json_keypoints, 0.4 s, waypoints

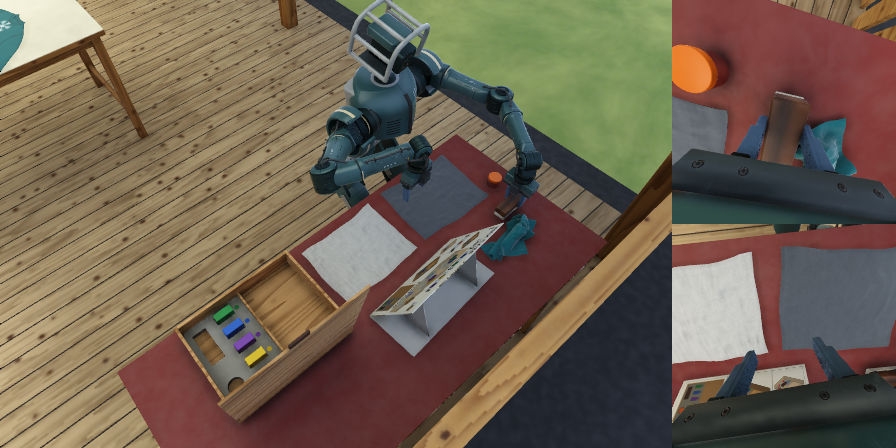R 348 -222 191, 0 1 -100, 0 100 1, 76. L 594 80 54, 1 0 -100, 99 -11 1, 45. Base. Camera 875 -1127 1485, -40 40 -82, 74 67 -3
{"right": {"points": [347.4, -223.6, 311.1, 347.9, -270.3, 190.5, 347.4, -173.8, 191.7]}, "left": {"points": [593.5, 79.9, 173.8, 627.0, 76.1, 54.1, 562.0, 83.5, 53.5]}, "base": [0.0, 0.0, 0.000]}

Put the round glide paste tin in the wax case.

{"right": {"points": [347.1, -223.6, 311.2, 347.7, -270.2, 190.6, 347.2, -173.8, 191.8]}, "left": {"points": [583.9, 107.0, 233.4, 613.3, 100.2, 113.4, 555.2, 114.5, 113.3]}, "base": [-0.1, 0.0, 0.000]}
